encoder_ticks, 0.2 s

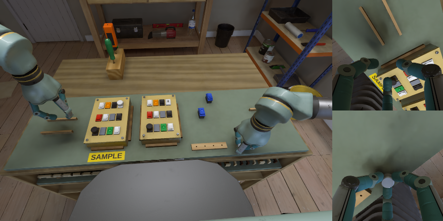R joints 79 67 -101 134 -136 94 26, 334 -298 34, 0 0 -100, -97 -26 0, 18, tips 0 -17 146, 15 8 146, -15 8 145. L joints 98 61 -98 112 -120 106 17, 446 324 148, 0 0 -100, 100 -1 0, 37, tips 0 27 146, 23 -14 147, -23 -14 147. Torso joints 324. Base. Head -4 52. Camera 100 -5 577, 61 -4 -79, -7 -100 0
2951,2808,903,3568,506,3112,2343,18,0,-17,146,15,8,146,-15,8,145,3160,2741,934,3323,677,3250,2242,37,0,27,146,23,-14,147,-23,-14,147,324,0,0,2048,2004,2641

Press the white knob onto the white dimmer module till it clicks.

2983,2815,916,3583,531,3143,2329,3,0,-11,143,6,3,141,-6,3,141,3160,2741,935,3323,677,3249,2242,37,0,26,146,22,-13,146,-23,-13,146,324,0,0,2048,2004,2641
